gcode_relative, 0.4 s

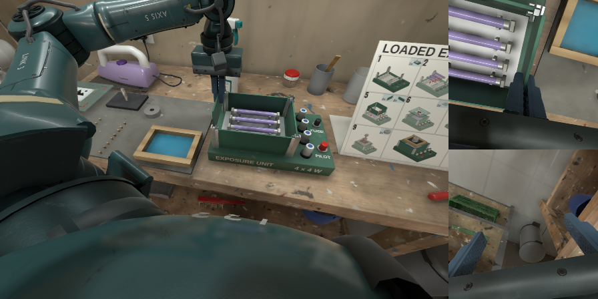R 289 -367 162, 1 -1 -100, 49 87 0, 110. L 423 303 148, 0 0 -100, -45 90 0, 3. Base. Head 36 50. Camera 91 45 429, 52 38 -77, 59 -81 0

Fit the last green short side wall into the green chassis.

T2 G91 G1 X-0.2 Y0.3 Z-33.3 A0.0 B0.0 C0.0 S0.3
